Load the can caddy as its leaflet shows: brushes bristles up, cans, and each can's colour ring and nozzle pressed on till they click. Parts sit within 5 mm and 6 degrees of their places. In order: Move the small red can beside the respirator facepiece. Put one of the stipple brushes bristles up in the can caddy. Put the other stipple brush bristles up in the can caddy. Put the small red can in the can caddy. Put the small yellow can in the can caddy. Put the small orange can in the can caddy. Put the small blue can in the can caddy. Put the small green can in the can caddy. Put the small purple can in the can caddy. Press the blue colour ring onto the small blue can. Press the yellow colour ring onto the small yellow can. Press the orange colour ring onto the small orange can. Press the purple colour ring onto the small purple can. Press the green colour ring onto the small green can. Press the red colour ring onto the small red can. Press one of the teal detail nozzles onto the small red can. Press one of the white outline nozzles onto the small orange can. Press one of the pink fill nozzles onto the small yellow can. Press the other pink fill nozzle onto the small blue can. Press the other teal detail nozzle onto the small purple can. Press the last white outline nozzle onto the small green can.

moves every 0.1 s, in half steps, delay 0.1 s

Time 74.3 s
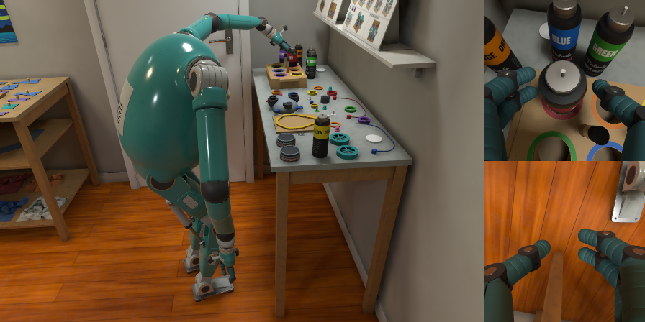C531 R477780495500600500464500593030t500476645i512523647m488523647e475652467 L566619745572569512516500401061t500539645i512461647m488462647e460569700

L499442498500502500500t500503500i500498500m500497500
L497446484503510501500
L496448465503518501500t500502500i500498500m500498500
L497464436503522501500
L496478410503524501500
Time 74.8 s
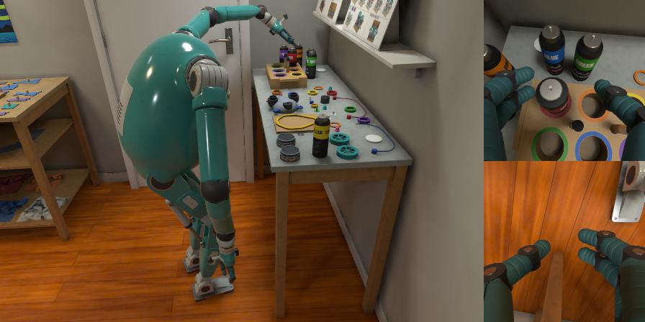C531 R477780495500600500464500593030t500476645i512523647m488523647e475652467 L565604739572569506507502400065t500542645i512460647m488459647e458562700

L494490398503524501500e465478504
L493496394501522502500e466480501
L494500396499520503500e477484500
L496502398498520501500
L498502397500520500500
